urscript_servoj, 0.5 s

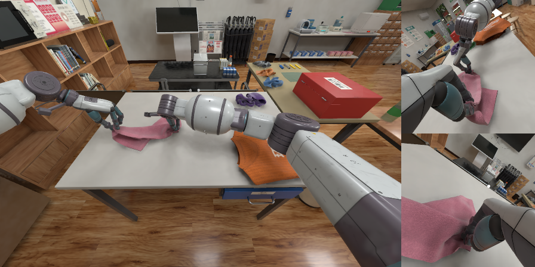R joints 100 14 -84 89 35 -81 77, 794 148 823, 1 0 -100, 100 0 1, 0, tips 20 52 153, 31 60 154, 6 59 153. L joints 101 75 -75 97 117 -59 -53, 692 404 929, 3 -7 -100, -42 90 -8, 1, tips 20 -44 154, 29 -65 156, 6 -66 153. Torso joints 404. Base. Head 0 46. Camera 227 0 1356, 70 0 -72, 0 -100 0
servoj([1.7453, 0.2380, -1.4627, 1.5560, 0.6043, -1.4181, 1.3377]) # right
rq_move(255) # right
set_thumb([0.020, 0.052, 0.153]) # right
set_index([0.031, 0.060, 0.154]) # right
set_middle([0.006, 0.059, 0.153]) # right
servoj([1.7653, 1.3047, -1.3093, 1.6936, 2.0413, -1.0307, -0.9230]) # left
rq_move(253) # left
set_thumb([0.020, -0.044, 0.154]) # left
set_index([0.029, -0.065, 0.156]) # left
set_middle([0.006, -0.066, 0.153]) # left
set_torso([0.404])
set_base([0.000, 0.000, 0.0000])
set_head([-0.0008, 0.8002])

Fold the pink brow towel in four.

servoj([1.7537, 0.2462, -1.4530, 1.5766, 0.6044, -1.4337, 1.3369]) # right
set_thumb([0.024, 0.079, 0.141]) # right
set_index([0.028, 0.042, 0.146]) # right
set_middle([0.007, 0.054, 0.150]) # right
servoj([1.7742, 1.3034, -1.3015, 1.6933, 2.0392, -1.0441, -0.9129]) # left
rq_move(255) # left
set_thumb([0.024, -0.075, 0.141]) # left
set_index([0.029, -0.042, 0.146]) # left
set_middle([0.007, -0.060, 0.150]) # left
set_base([0.000, 0.000, 0.0001])
